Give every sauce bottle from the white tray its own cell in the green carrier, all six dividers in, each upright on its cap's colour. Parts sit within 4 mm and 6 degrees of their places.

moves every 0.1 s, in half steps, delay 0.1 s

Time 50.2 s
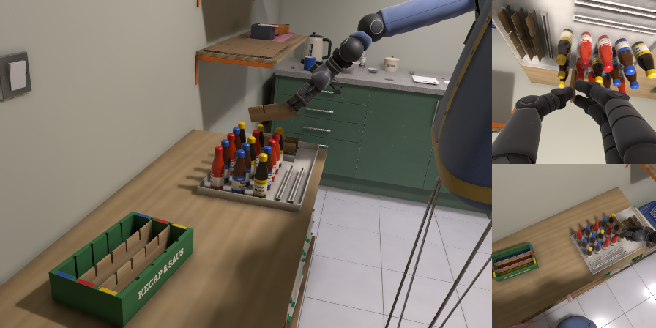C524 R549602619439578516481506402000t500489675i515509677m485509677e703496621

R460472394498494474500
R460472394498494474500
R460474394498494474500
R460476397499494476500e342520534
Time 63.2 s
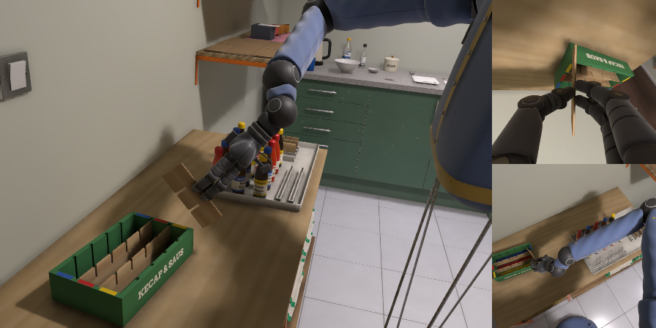C524 R483624489436575485501481402000t500490676i515510678m485511677e561525608

R445490442500512462500e384446401
R438496435498512460500e394456394
R434502430498512460500e405472394
R433510426498512460500e414488392
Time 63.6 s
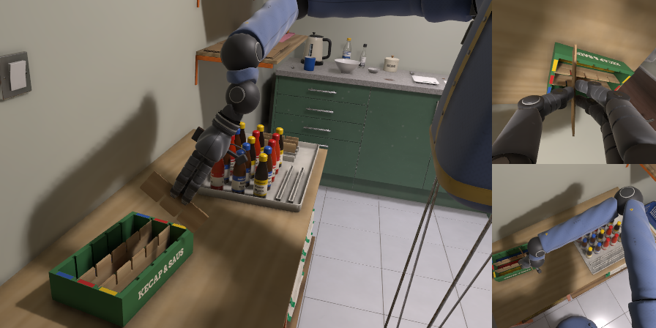C524 R471623478455589488488481403000t500490676i515510678m485511677e537515588

R430514426500512462500
R426516424498512463500
R424518423498512463500
R427520426497512465500
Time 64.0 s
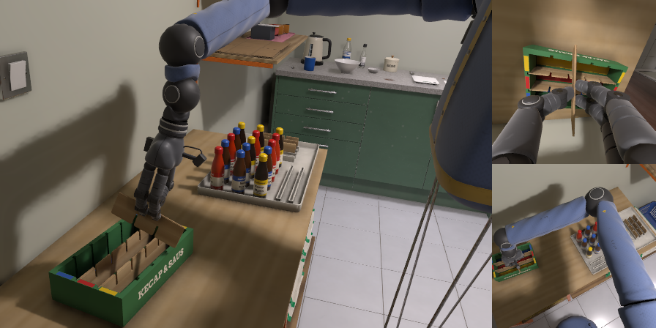C524 R456627462482598489475484405000t500490676i515510678m485511677e519514564

R433518429498512469500
R439516436499510470500e453508357
R449512446499508476500e460490365
R461508459499506484500e473486393
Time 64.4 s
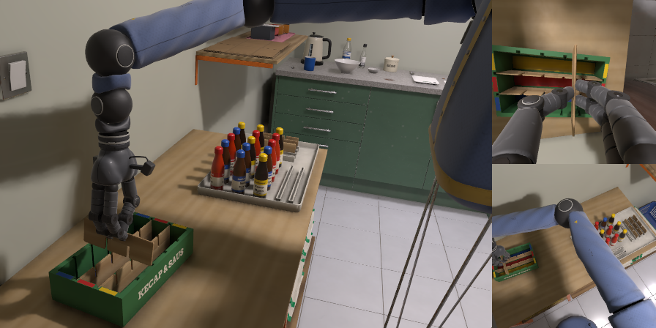C524 R441632448507599487464491407000t500490676i515510678m485511677e507517534

R481502480i500478489e487492446
R496498496500502500500
hold
hold
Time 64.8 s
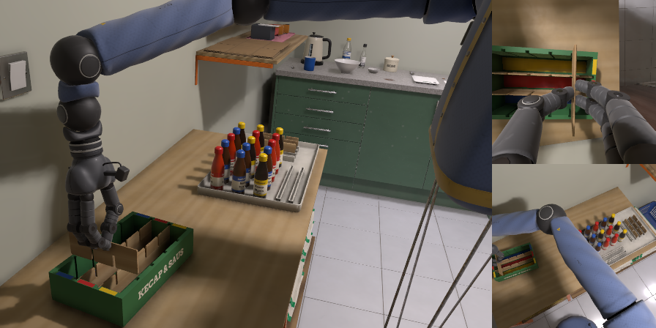C524 R436633443514598487460493408000t500490676i515510677m485511677e504515521

hold
R501504499501502501500
R501510499500504500500e499500493
R503512500e497492489
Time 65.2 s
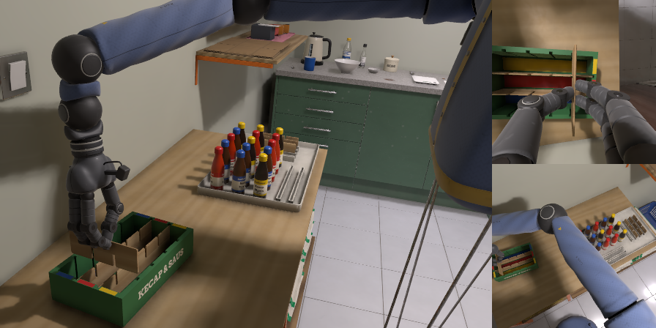C524 R436633443513598487460493409000t500490676i515510677m485511677e504515521

R503510500e495494486
hold
hold
hold
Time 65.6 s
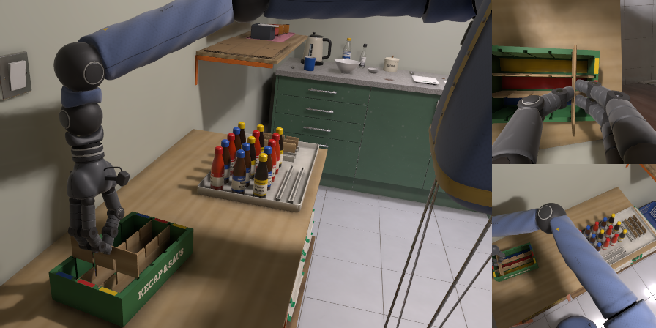C524 R436636443514598486459493409000t500490676i515510677m485511677e503514521

hold
hold
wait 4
R503506497
R503512497500502503500
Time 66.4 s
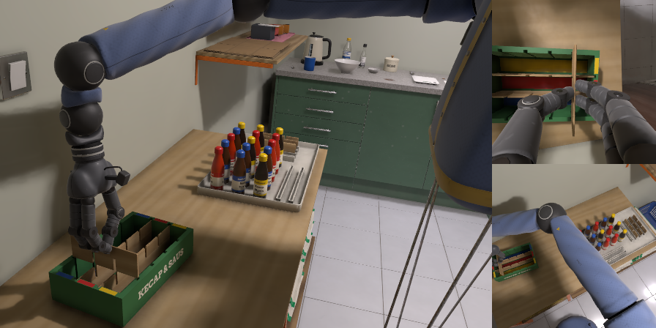C524 R436636443513598486459493409000t500490676i515510677m485511677e503513521

R503516497
R501514499
R501508499
R501502499
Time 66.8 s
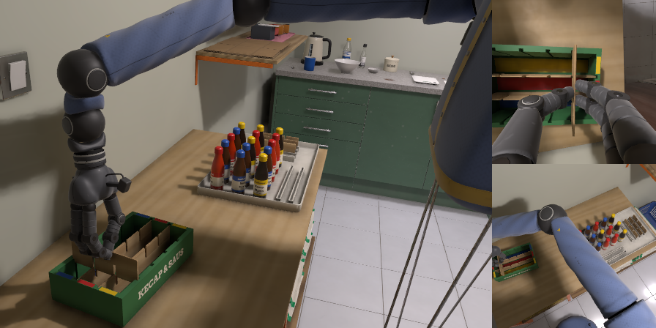C524 R436640443512598486458492410000t500490676i515510677m485511677e504516521

hold
R503498497
R503500497
R503512497
R503528497
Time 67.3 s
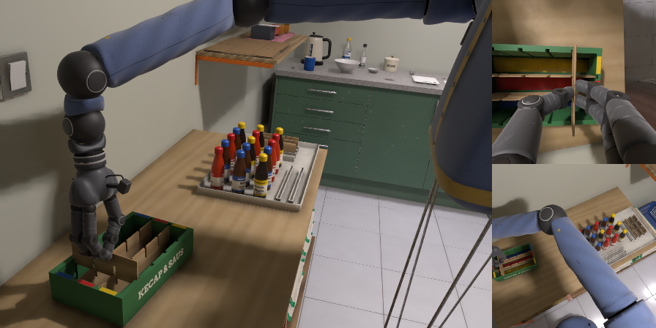C524 R436640443512598486458492410000t500490676i515510677m485511677e504516521

R502536496
R500536497
R500534497500498500500
R503534497t500519490i500483492m500484493
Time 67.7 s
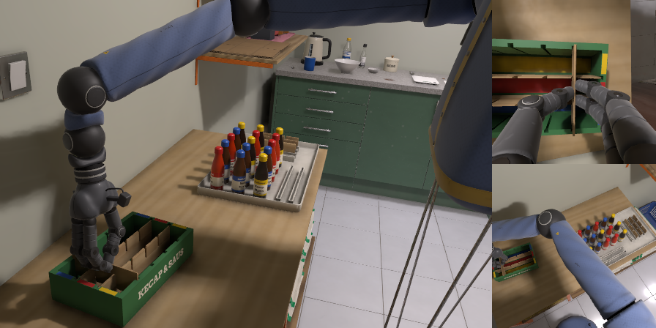C524 R436648443513598486458492410000t500490676i515510677m485511677e504521519

R503520497t500507497i500494498m500494498
R501506499t500499500i500501500m500501500
Rt500498500i500502500m500502500
R503498497t500497500i500503500m500503500
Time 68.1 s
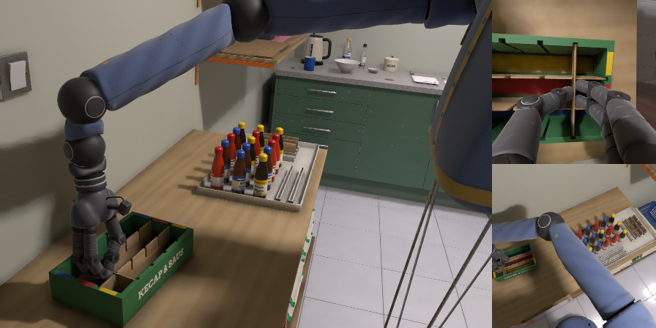C524 R436652443513598486459492409001t500488676i515511678m485512678e504524517

Rt500497500i500504500m500504500
Rt500497500i500504500
Rm500501500
Ri500503500
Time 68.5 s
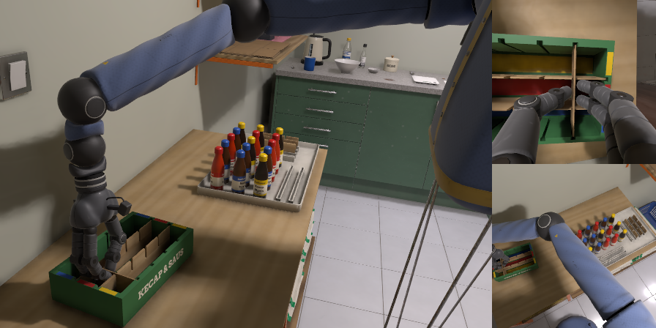C524 R436652443513598486459492409008t500485676i515515678m485516678e504524517

R503492500i500502500
R506472503e496480501
R512452510501500501500
R536452535503500506500t500499500i500499500
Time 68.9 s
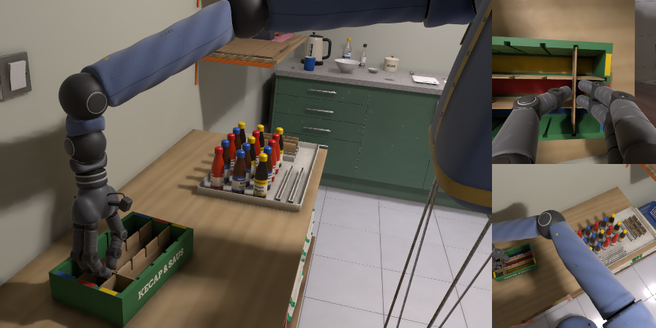C524 R437648444512598486459492409010t500484676i515517678m485515678e504522518

R563466561505500509500
R579480577505498511500t500498500m500501500
R581488580504498510500e535484613
R581494580504498510500e541484610
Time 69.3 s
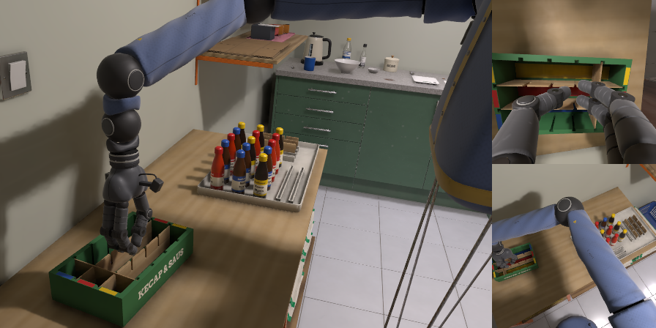C524 R450642457505599490460493409011t500483676i515516678m485516678e508516539

R580492576505498511500e541484599
R580494576507498510500e547490596
R579492574505500511500e549490589
R581496577505500511500i500501500e551490586
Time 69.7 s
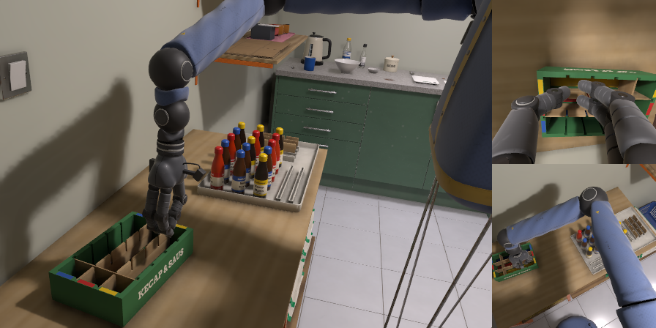C524 R467641474496600493461492408012t500482676i515516678m485516678e518512562

R580494579505498511500e554486584
R580496579505498509500
R579492574504498510500
R580494576505498511500
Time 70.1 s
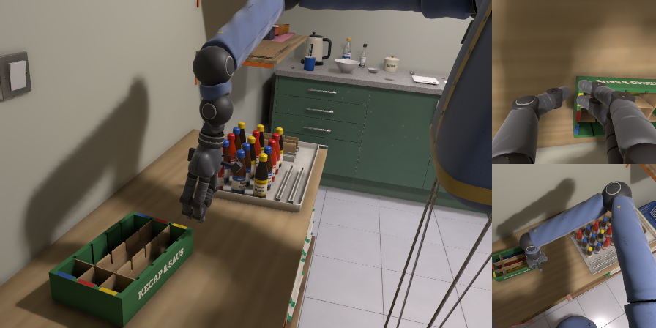C524 R484640491487599497463492408012t500482676i515517678m485516678e530509581

R581494577508498512500e569494575
R580494576507498510500e573490574
R580494576505500511500e583492576
R580494576505500511500
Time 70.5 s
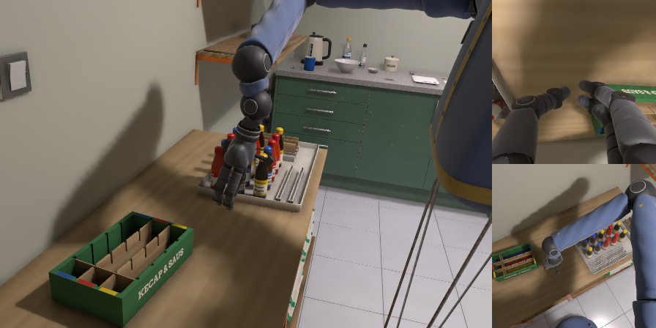C524 R502639508478598500465492407012t500482676i515517678m485516678e546507598

R581494577505498511500
R580494579505498511500
R579494577507498513500e621502573
R573496574508498512500e621502567
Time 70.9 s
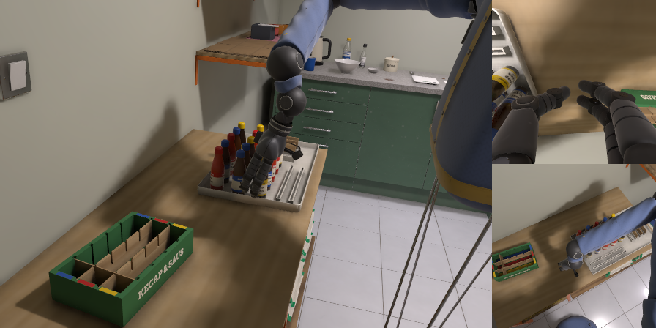C524 R519638525469595504466493406012t500482676i515517678m485516678e568508615

R565496571505500511500e631496560
R558498569504500510500e643498558
R550496568504498510500e657506552
R549498566504498510500t500502500i500498500m500498500e662508543
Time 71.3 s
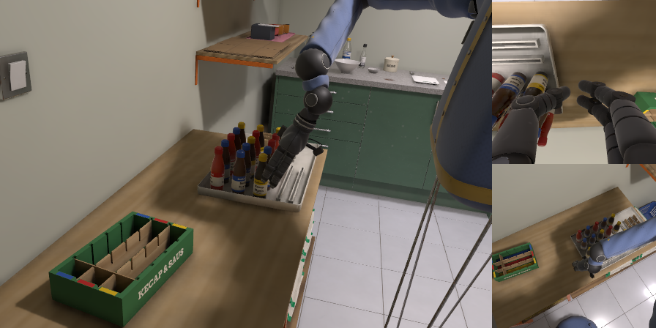C524 R532637541461592507467494406012t500482676i515517678m485516678e595507627

R548498568505500511500t500504498m500498499e662504534
R542498568505500511500t500502500m500499500e668508526
R541500569505498511500t500504499i500498499m500497499e675508516
R539502573504498513500t500499500i500499500m500501500e678504505
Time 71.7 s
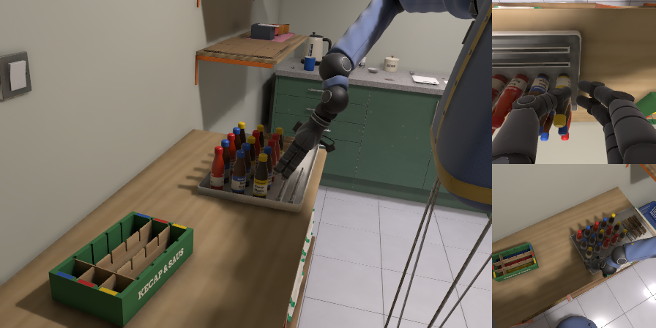C524 R542638557454588511468495405008t500485676i515515678m485515677e627508634

R536500579504498513500t500504499i500496499m500497499e673500496
R536502587505498514500t500499501i500501501m500501501
R537502597505498517500t500503500i500499500m500498500
R534502603507498519500t500497501i500501501m500501501
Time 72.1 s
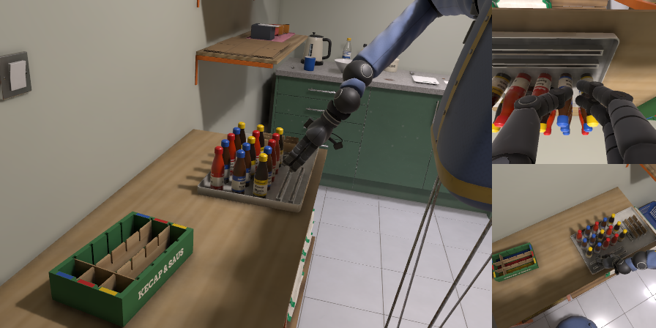C524 R549638575447584513470496405005t500487676i515514677m485514677e661509634

R531504606507498519500
R528506605507498519500
R528506605507498519500e580492471
R528506605508498517500e567494475
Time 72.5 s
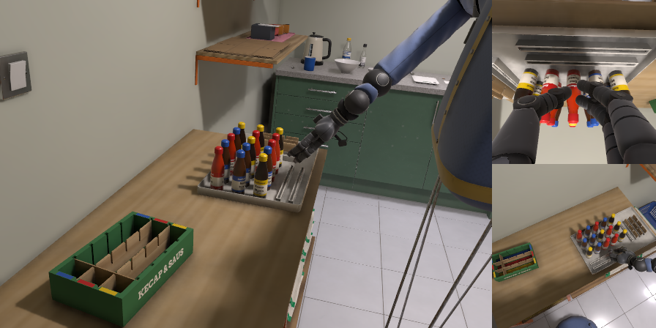C524 R556640599436575516472497404007t500484676i515514678m485514678e687507628

R528506605508498517500e554494479
R528506605507498516500e537496484
R528508605507500516500e527496488
R527510604505500514500e511500495
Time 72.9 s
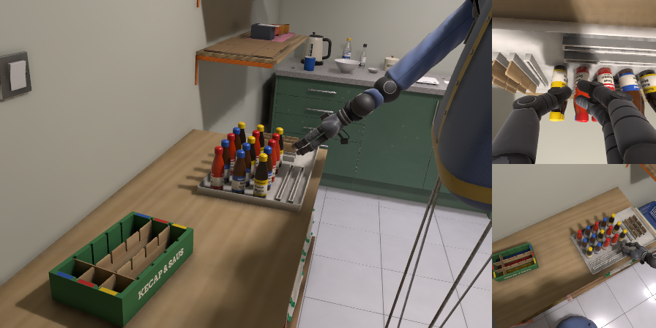C524 R562641622428567519473498404008t500484676i515514678m485514678e699505623

R525512603504500513500
R525516603504500510500
R525518603504500507500
R519514587503500506500
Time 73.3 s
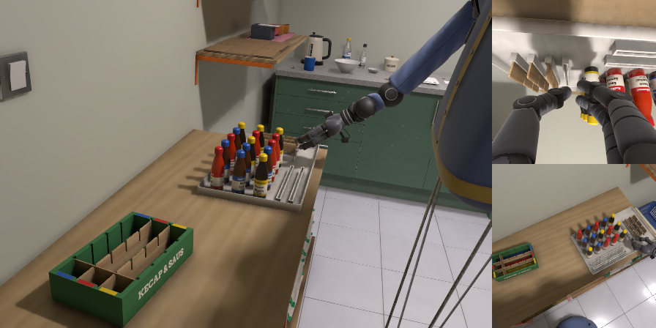C524 R568645645422560520474499403008t500484676i515514678m485514678e701505622

R515510565504502504500
R510506534503502503500e471500513
hold
R502496496
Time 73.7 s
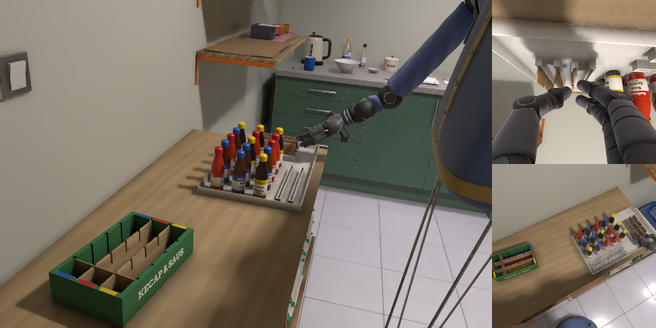C524 R570648657421557521475499403008t500484676i515514678m485514678e696505624

hold
hold
hold
R491508503
R482518504501502499500
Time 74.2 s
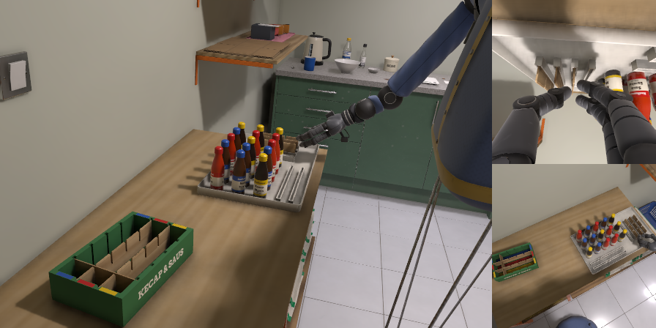C524 R570647657421557521474500403008t500484676i515514678m485514678e696505624

R474524505
R473522504
R476522504
R483518502t500504500i500496500m500496500
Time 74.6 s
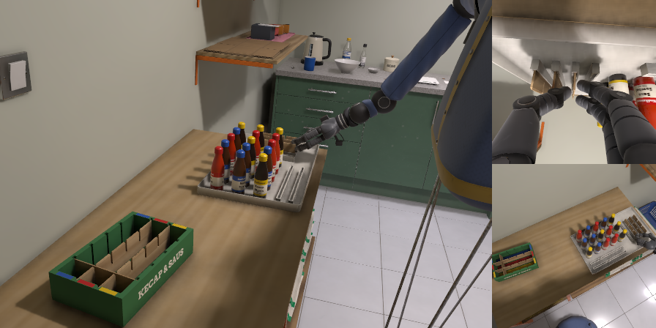C524 R565653659421558522473500404008t500484676i515514678m485514678e687508627

R489510500i500495500m500495500
Rt500504500i500495500m500495500
R500498497t500499500i500499500m500495500
Rt500509496i500492497m500493497
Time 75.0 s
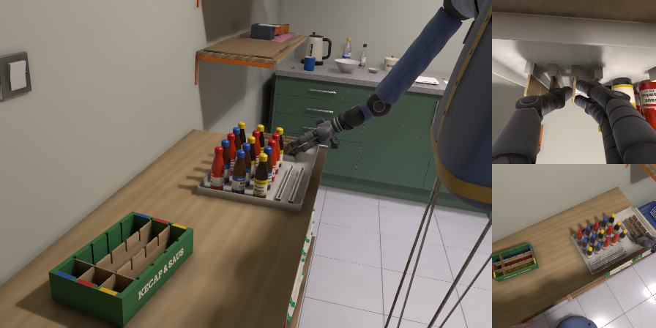C524 R563656660421558522473500404002t500487677i515511679m485511678e682509629

Rt500520490i500484492m500486493
Rt500528484i500479489m500481489
Rt500526485m500481490
Rt500526486i500479490m500480490
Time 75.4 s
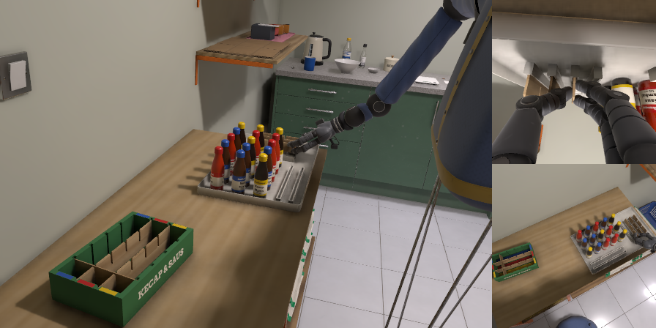C524 R562656660421558522473500404000t500489676i515509678m485509677e681509629

hold
hold
R501472499
R501448499
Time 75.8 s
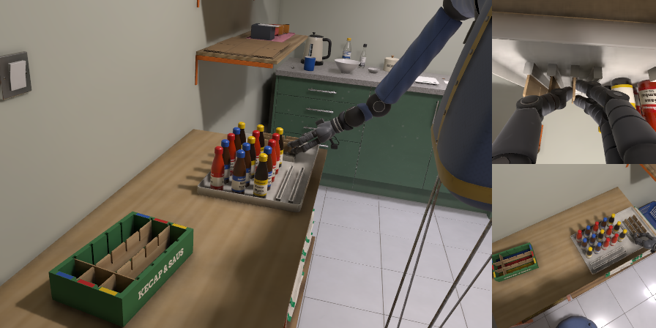C524 R562656660421558522473500404000t500489675i515509678m485509677e682509629

R503432497e548478487
R502426493e546472487
R499418484500500497500
R494408476499498496500
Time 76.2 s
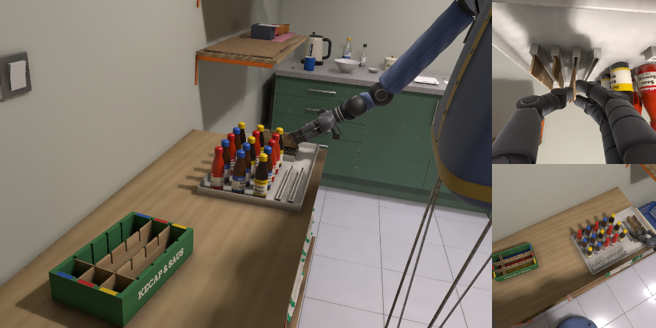C524 R563644659421558522473500404000t500490675i515509678m485509677e693504626

R491398467500498494500
R490394460499496493500
R485396446499496490500
R479406432499496487500
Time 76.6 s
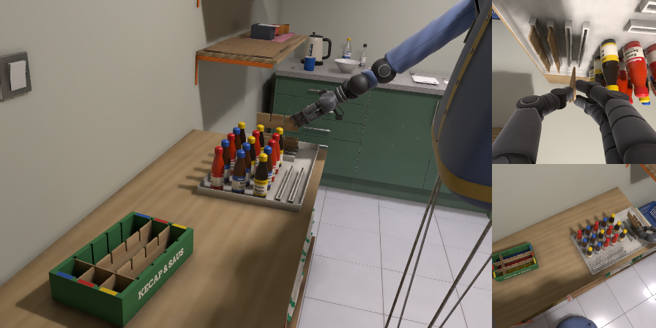C524 R561624653424561521474501403000t500490675i515509678m485509677e707497619

R473426419499494482500e514494492
R467444407498494480500e493504504
R463460397498494477500e473512515
R462470393498492477500e451514527
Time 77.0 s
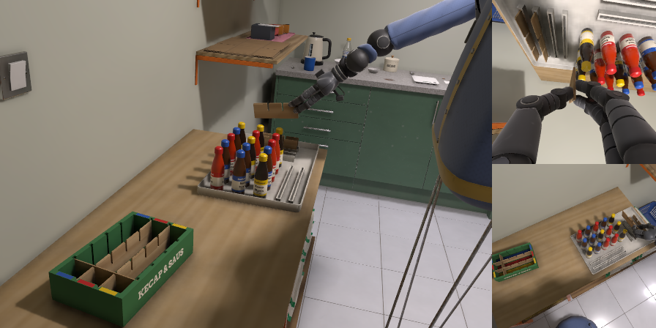C524 R555608637431570518478504403000t500490675i515509678m485509677e711495617

R459474393496492476500
R459472393496494476500
R459474390498494474500
R459472390499494476500
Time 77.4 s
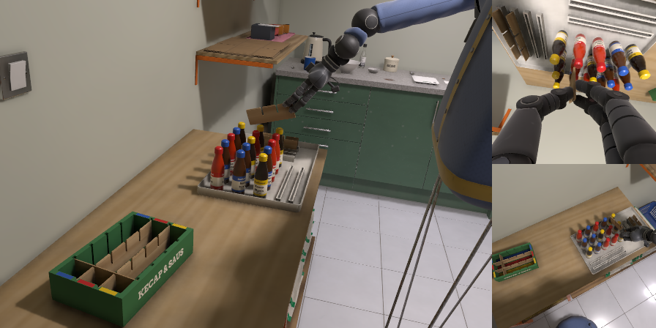C524 R547602614443581514483505402000t500490675i515509678m485509677e698498623

R459472390499494476500
R461474391498494474500
R460474394498494474500
R462476399499494476500
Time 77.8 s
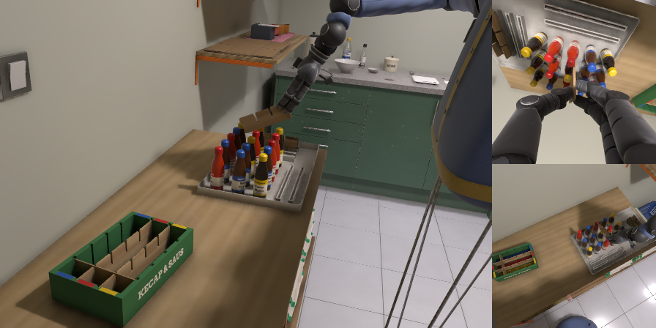C524 R539597592457589511489506401000t500490675i515509678m485509677e670503632

R464476404499496479500e341504510
R470480410499496479500e350490502
R470482416499496479500e357486495
R467492416498494477500
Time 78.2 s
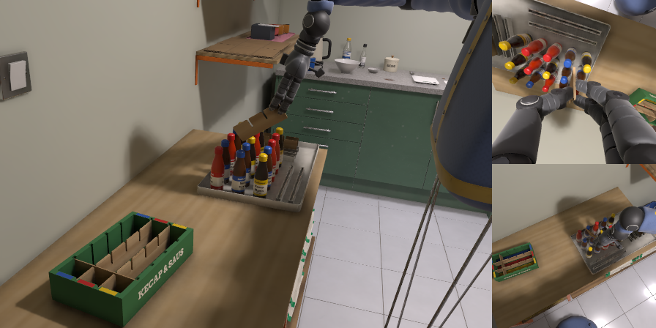C524 R532593573470595508494507400000t500490675i515509678m485509677e637504635

R464500416498494477500
R463506417499494476500e358436469
R461514421499494473500e360442459
R460522423498494472500e363468451
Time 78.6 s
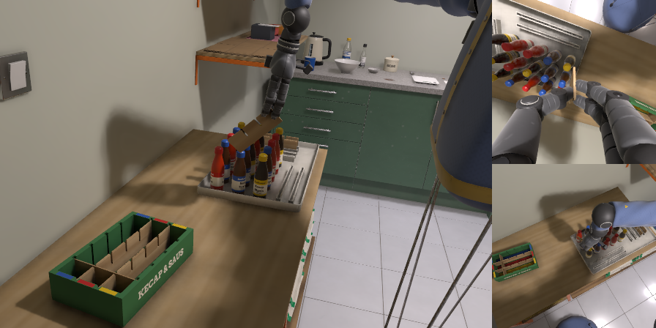C524 R525593556485599506500506400000t500490675i515509678m485509677e604496630

R457532425497492470500e366484443
R454544428498492469500e363494431
R454550431498492469500e368506421
R454546431498490469500e374508416
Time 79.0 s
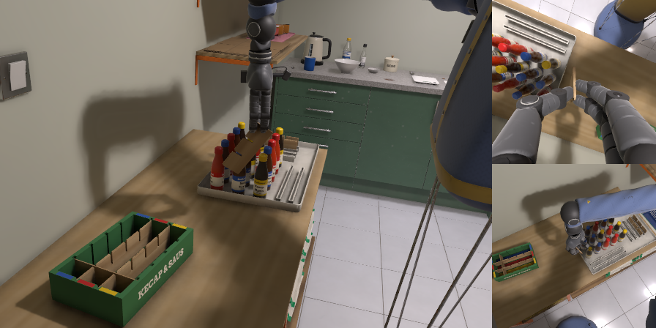C524 R516601540508600505506504400000t500490675i515509678m485509677e573491617

R455548432498490469500e378508409
R455550432498492469500e384512403
R457550434498492469500e388514394
R459546437498492472500e397512388
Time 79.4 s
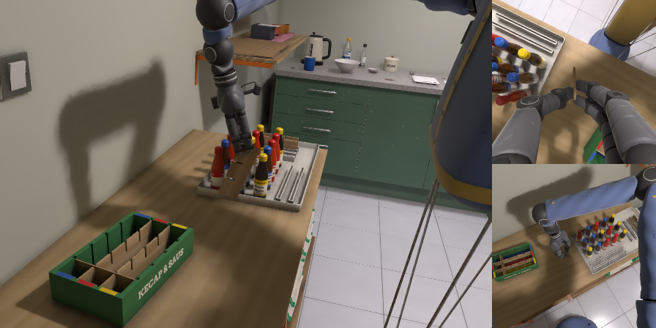C524 R506612527531595504514500401000t500490675i515509678m485509677e545492597

R461542441498492474500e407508387
R463542444499494476500e414512383
R467538448499494479500e423504380
R474530455499494482500e434494384
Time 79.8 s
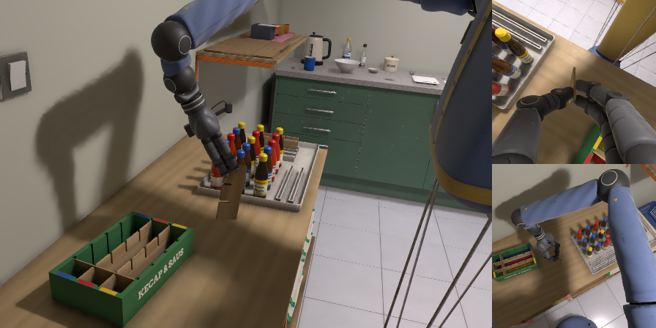C524 R497622514551586505519495402000t500490675i515509678m485509677e524494573

R485514473e461490424
R496504490e487496471
R503498500
Rt500524487i500479489m500479489
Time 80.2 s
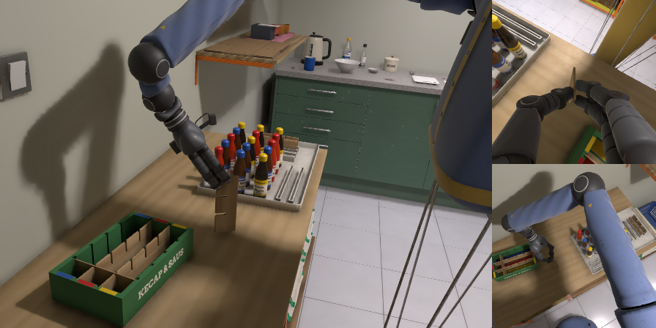C524 R493626509558581506521493402000t500490675i515509678m485509677e515492557

hold
R502502496500502500500e496504490
R503506494e495496489
R503506494500502500500e493494484
